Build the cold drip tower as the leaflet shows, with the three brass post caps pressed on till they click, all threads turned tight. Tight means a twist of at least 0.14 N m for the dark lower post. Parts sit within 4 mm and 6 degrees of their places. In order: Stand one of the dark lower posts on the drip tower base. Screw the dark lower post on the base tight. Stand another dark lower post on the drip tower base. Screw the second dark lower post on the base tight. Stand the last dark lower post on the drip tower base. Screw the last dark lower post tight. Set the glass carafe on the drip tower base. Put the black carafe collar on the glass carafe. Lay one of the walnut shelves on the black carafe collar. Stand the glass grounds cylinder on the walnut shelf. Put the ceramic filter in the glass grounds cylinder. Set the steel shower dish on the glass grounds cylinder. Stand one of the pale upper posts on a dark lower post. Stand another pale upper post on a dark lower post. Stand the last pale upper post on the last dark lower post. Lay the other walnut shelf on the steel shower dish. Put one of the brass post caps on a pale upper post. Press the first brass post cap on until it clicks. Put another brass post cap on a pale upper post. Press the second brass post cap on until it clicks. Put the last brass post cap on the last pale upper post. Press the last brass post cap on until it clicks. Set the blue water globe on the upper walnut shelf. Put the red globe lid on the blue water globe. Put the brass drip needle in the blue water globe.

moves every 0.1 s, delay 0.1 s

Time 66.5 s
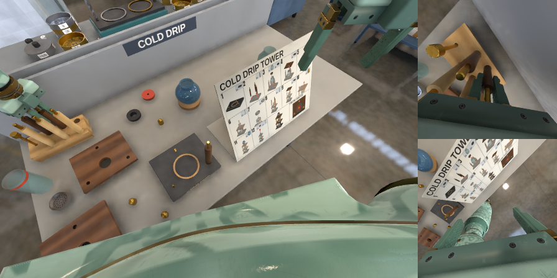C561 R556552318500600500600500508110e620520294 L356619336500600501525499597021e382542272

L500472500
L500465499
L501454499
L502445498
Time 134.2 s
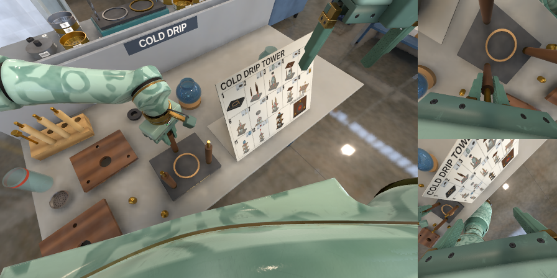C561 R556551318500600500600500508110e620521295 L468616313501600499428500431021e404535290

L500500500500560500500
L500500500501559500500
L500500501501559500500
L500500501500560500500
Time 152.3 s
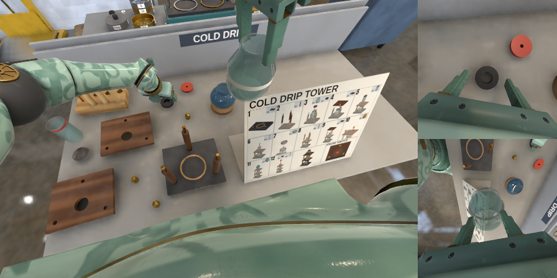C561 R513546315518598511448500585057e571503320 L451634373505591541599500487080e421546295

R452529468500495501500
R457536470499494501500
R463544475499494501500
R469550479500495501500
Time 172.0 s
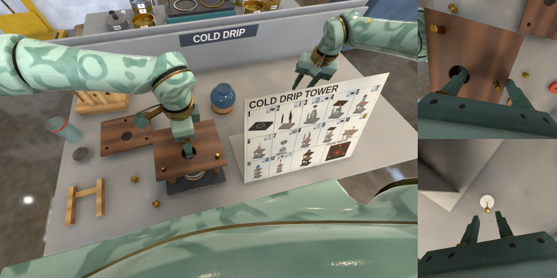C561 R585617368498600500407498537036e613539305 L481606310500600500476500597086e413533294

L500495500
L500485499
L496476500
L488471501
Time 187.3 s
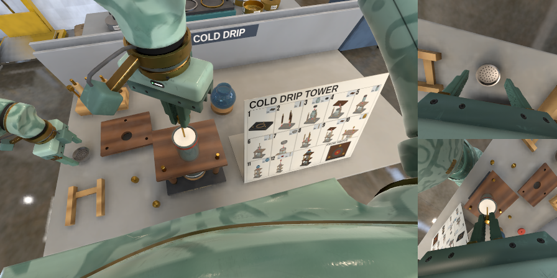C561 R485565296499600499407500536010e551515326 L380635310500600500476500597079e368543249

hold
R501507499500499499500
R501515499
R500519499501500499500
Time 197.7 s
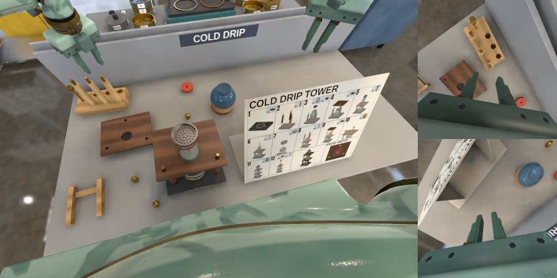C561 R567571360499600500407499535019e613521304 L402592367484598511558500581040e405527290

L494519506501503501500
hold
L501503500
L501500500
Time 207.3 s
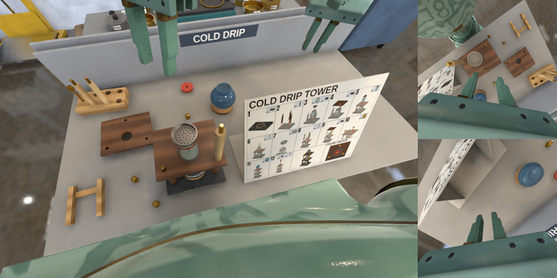C561 R567571360499600500407499535019e613521304 L472545313488598484422501563040e416496285

L447515533501527501500
L447518533501527501500
L448521533501527500500
L449524533501527500500
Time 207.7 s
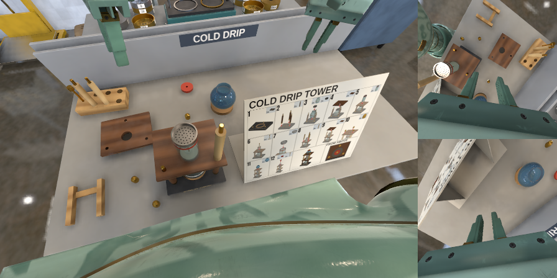C561 R567571360499600500407499535019e613521304 L449552327483598491453500588040e407498281

L449525533501527501500
L450526532501527501500
L451528532501527501500
L452530532501527501500
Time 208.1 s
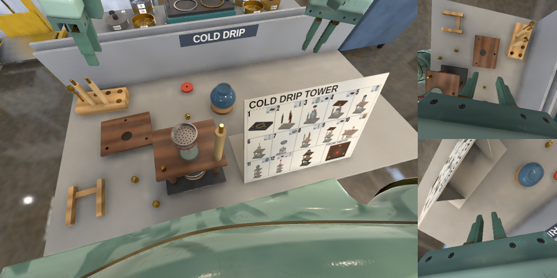C561 R567571360499600500407499535019e613521304 L428563341481598499491499600040e400504280

L452531531500527501500
L453532531500527501500
L454533530501527500500
L455535529501527500500
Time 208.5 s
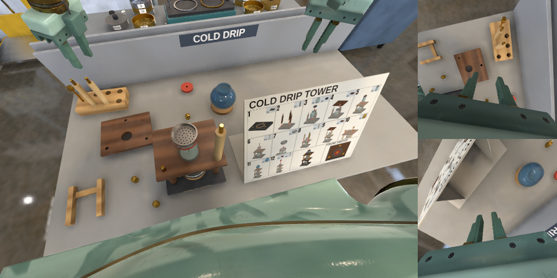C561 R567571360499600500407499535019e613521304 L408576354482598506531500595040e396513282

L457537528501527501500
L462537525501522501500
L469535521501514501500
L479529514501507501500
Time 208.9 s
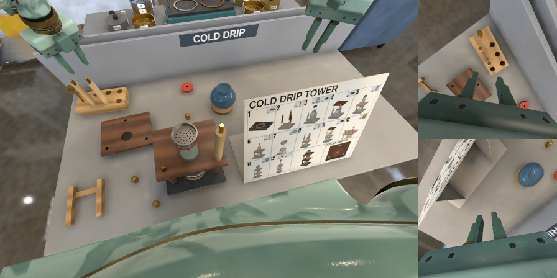C561 R567571360499600500407499535019e613521304 L392590365485598511558500581040e399526286

L489523507
L496515503
hold
hold
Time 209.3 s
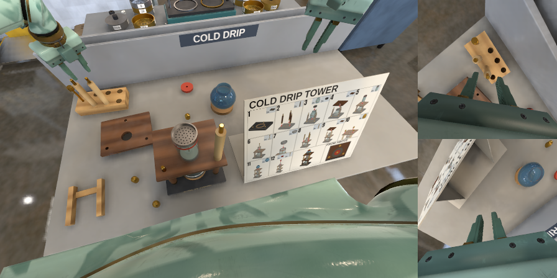C561 R567571360499600500407499535019e613521304 L388597367484598512560499580040e402532288

hold
hold
L500507500
L501516501
L501524501
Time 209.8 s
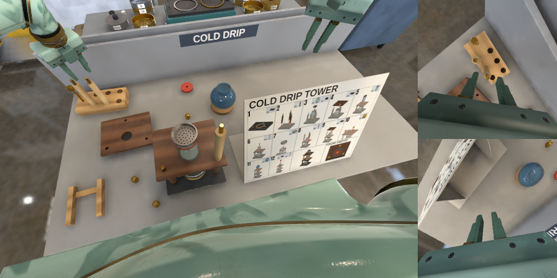C561 R567571360499600500407499535019e613521304 L388599367484598512560499580040e403534289

L501527500
L500528499
L500526499
L500521500
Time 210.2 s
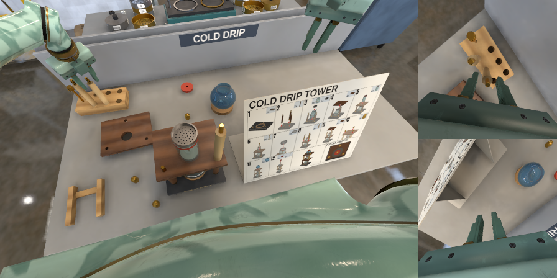C561 R567571360499600500407499535019e613521304 L389611367484598512560500580040e406542290

L500514500501500500460
L500506500
hold
hold
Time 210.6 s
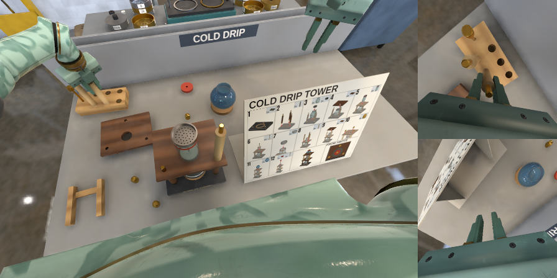C561 R567571360499600500407499535019e613521304 L389616367485598513560499580021e407545291

L500499500
L500491500
L500481500
L500471499
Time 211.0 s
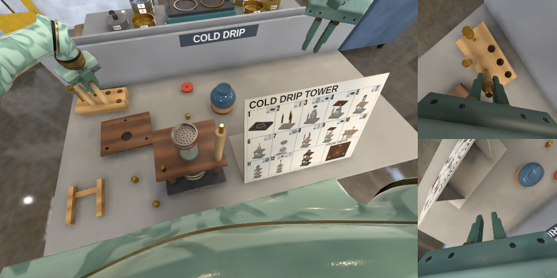C561 R567571360499600500407499535019e613521304 L389613367484598513560499580021e406542290

L501465499
L502461497
L505459494
L514458484500495500500
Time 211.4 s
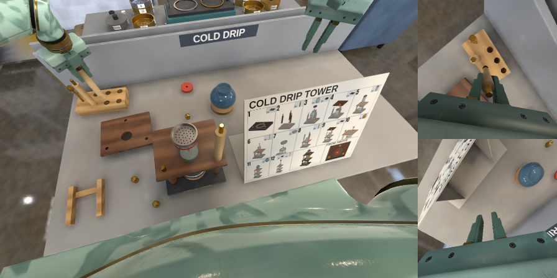C561 R567571360499600500407499535019e613521304 L390597366484598513560499580021e400531287

L525459472499489500500
L534463463499485500500
L538468459499483499500
L540472457499483499500e487477482
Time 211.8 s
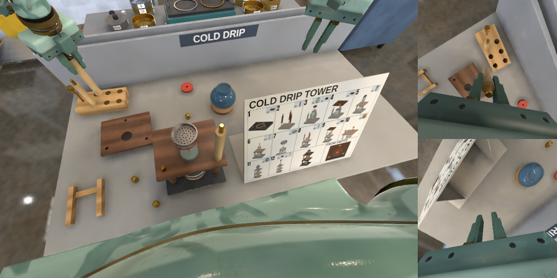C561 R567571360499600500407499536019e613521304 L403581352482598510543499590021e391516279

L541474455499483499500
L542477454499483500500
L543479455499482500500
L544481454499482499500
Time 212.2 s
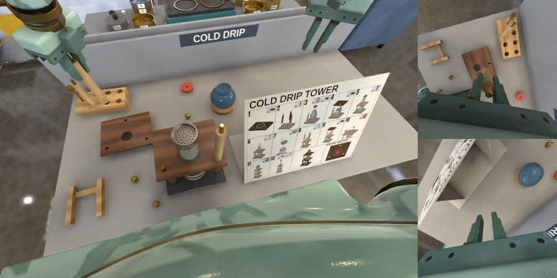C561 R567571360499600500407499536019e613521304 L421571333480598505519498598021e389507273

L544482454499483499500
L544484453499483499500
L545487453499483500500
L545489453498483500500
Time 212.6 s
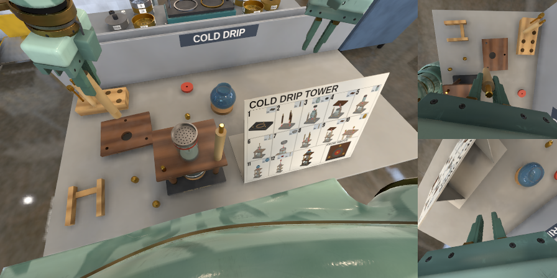C561 R567571360499600500407499536019e613521304 L440564313480598500494498600021e391502273

L545492452498482499500
L546496452499482499500
L545500454499484499500
L540506459499487499500
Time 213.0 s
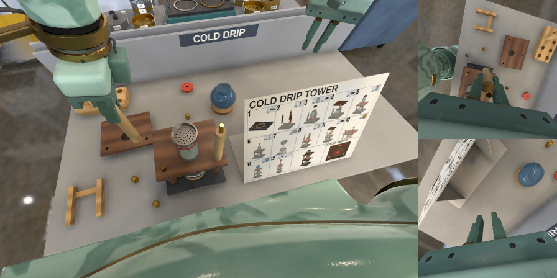C561 R567571360499600500407499535019e613521304 L458562294481598495469499595021e399502279

L532512466499491500500
L521516478499495499500
L511515489499498499500
L504509496
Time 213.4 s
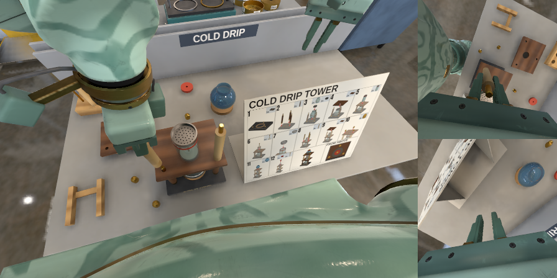C561 R567571360499600500407499535019e613521304 L468568284481598492461500592021e406507285

L502503498
hold
hold
L500500500
L500502501
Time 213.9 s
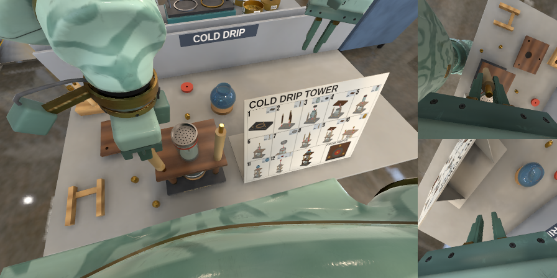C561 R567571360499600500407499535019e613521304 L468569283482598492461500592021e406508286

L500503501
L500504501501500500500
L500504500
L500504500
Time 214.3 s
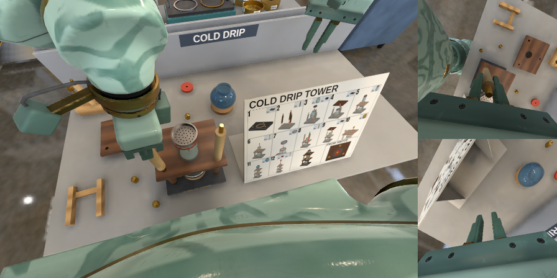C561 R567571360499600500407499535019e613521304 L468570284482598493461500592021e406508286

L500504501
L500504500
L500504500
L500504499
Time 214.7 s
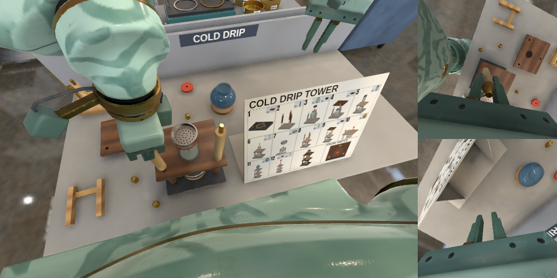C561 R567571360499600500407499535019e613521304 L468572284482598493461500592021e407510287

L500504499
L500505499
L500505500
L500505500
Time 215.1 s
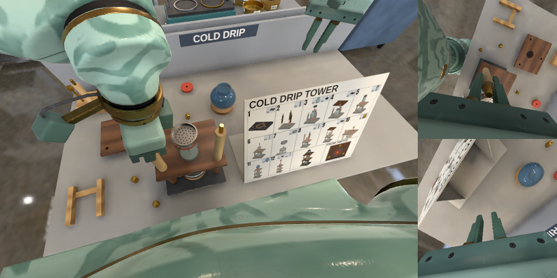C561 R567571360499600500407499535019e613521304 L468575284482598493461500592021e407511287

L500504499
L500504499
L500504500
L500505500
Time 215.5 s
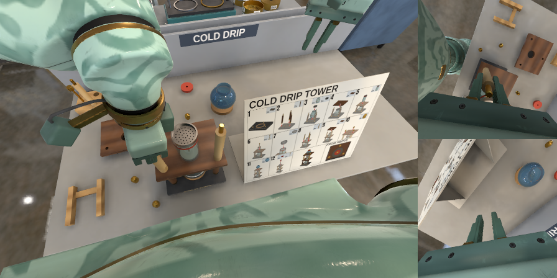C561 R567571360499600500407499535019e613521304 L468577284482598493461500592021e407512288

L500505499
hold
L500499500
hold
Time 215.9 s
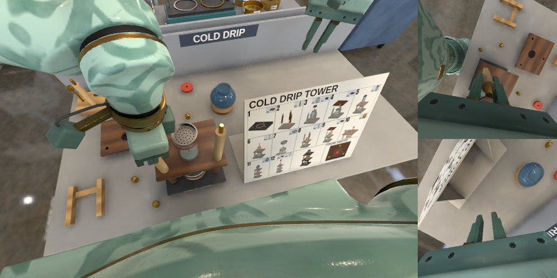C561 R567571360499600500407499535019e613521304 L468578284482598493461499592021e407513288

hold
L500500499
hold
hold
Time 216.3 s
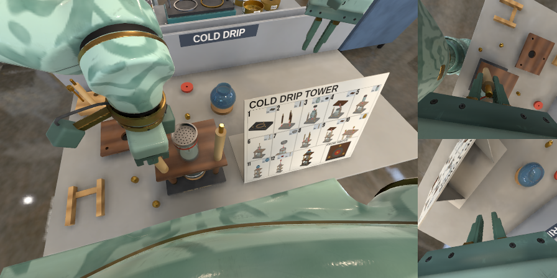C561 R567571360499600500407499535019e613521304 L468578284482598493461500592021e407513288

L500500500500500500513
hold
hold
L500499499
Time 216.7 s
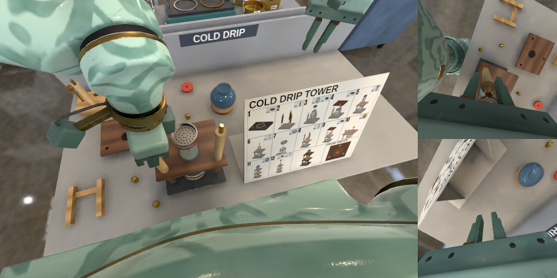C561 R567571360499600500407499535019e613521304 L468578284482598493461500592034e407513288

L500496499
L500487499
L500474499
L500459500
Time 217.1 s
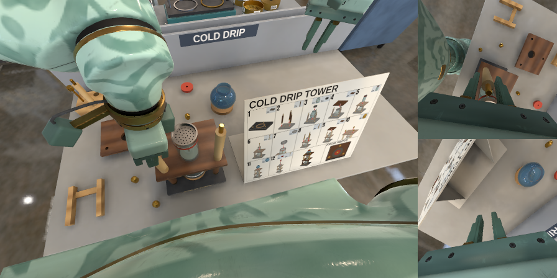C561 R567571360499600500407499535019e613521304 L468574284482598493461500592034e407509287

L498449501
L493446506500502500500
L485451513500504501506
L472462523499506502500
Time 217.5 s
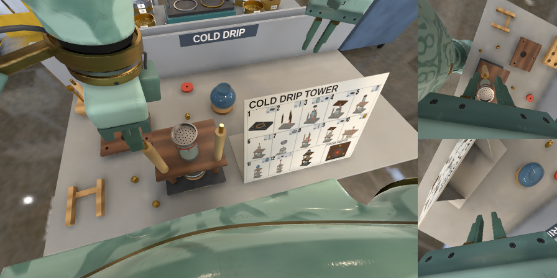C561 R567571360499600500407499536019e613521304 L466553286482598494463499593034e404496278

L462475532499509503500
L455488537499511503500
L452499540499511503500
L452508541500511504500
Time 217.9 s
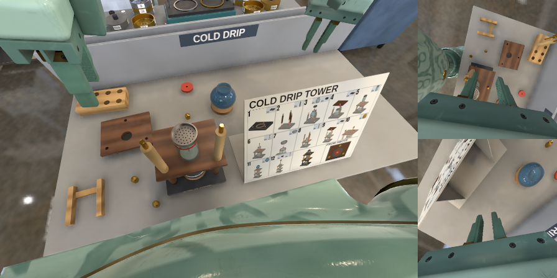C561 R567571360499600500407499535019e613521304 L450544300478597494476500597040e397491269

L452514541501511504500
L452518541501511504500
L453521540500511504500
L454524539500512504500
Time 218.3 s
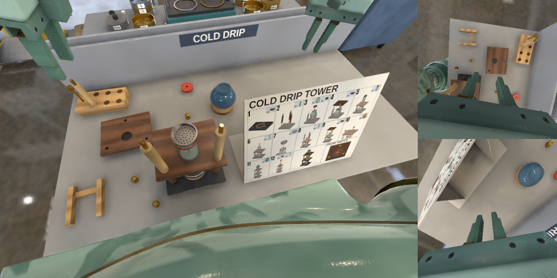C561 R567571360499600500407499535019e613521304 L429550318473596498491499600040e392494268

L455526539501512504500
L456528538501511504500
L456530537501511504500
L457531537502511504500
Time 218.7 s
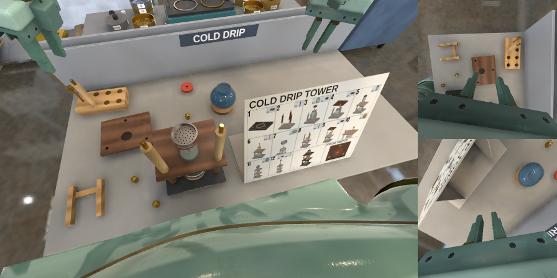C561 R567571360499600500407499535019e613521304 L410561334468595503508500600040e390502272

L458533537502511504500
L458534536502512504500
L459536536501512503500
L461537534502511503500
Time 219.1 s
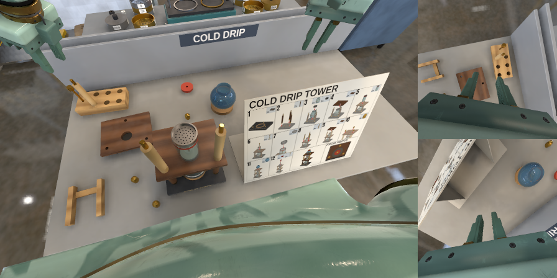C561 R567571360499600500407499535019e613521304 L392575350465593509524499597040e391513277

L464539532502510504500
L470537526502508503500
L479533519501506502500
L488526512
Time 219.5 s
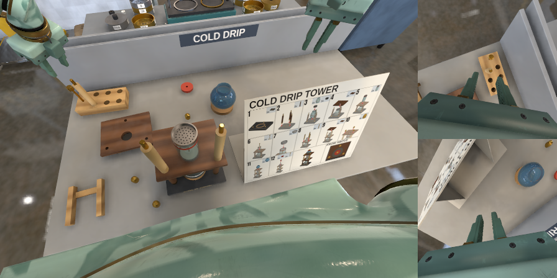C561 R567571360499600500407499535019e613521304 L378590362463592515536499593040e395526284

L494518506
L498509502
hold
hold
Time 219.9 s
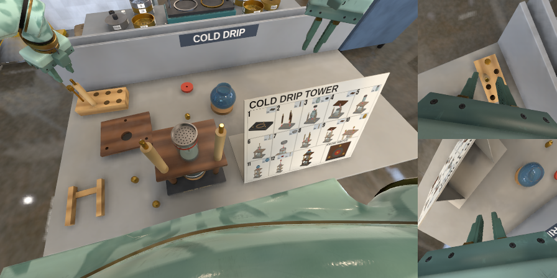C561 R567571360499600500407499535019e613521304 L375597364463592516538499593040e396530285

L501508500
L501516501501500500500
L501524501
L501527500
